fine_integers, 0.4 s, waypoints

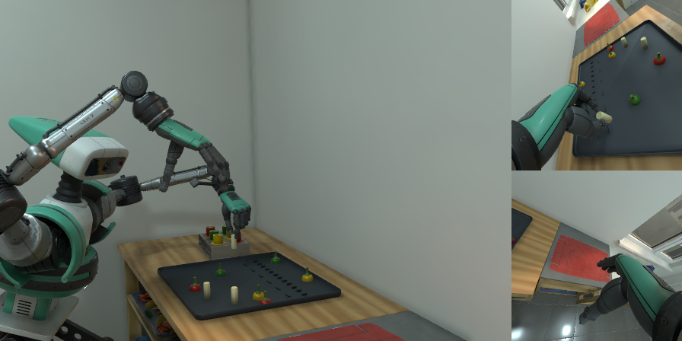R 458 -382 392, 0 0 -100, 100 0 0, 96, tips 15 -12 123, 21 106 124, 4 106 125, -13 107 122, -28 104 102. L 525 342 116, 1 -1 -100, -58 81 -1, 5, tips 15 -32 124, 16 -61 126, 6 -44 69, -10 -41 61, -21 -40 55. Base. Camera 551 -1578 579, 3 99 -13, 100 -3 -3
45839,-38178,39161,-22212,-22214,-18,9600,1495,-1203,12306,2111,10564,12424,395,10632,12533,-1254,10668,12163,-2815,10435,10223,52472,34217,11552,-9543,29851,-125,542,1515,-3170,12412,1612,-6071,12590,602,-4353,6890,-969,-4106,6093,-2137,-4014,5535,0,0,0

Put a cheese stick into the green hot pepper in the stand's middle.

45846,-38189,39158,-22216,-22217,-15,9600,1492,-1200,12307,2113,10562,12425,393,10631,12533,-1256,10666,12164,-2816,10434,10224,47850,48583,14334,-9538,29896,-57,0,1581,-3596,12327,1659,-5659,12486,598,-4346,6911,-979,-4086,6098,-2082,-4013,5573,0,-4,-1
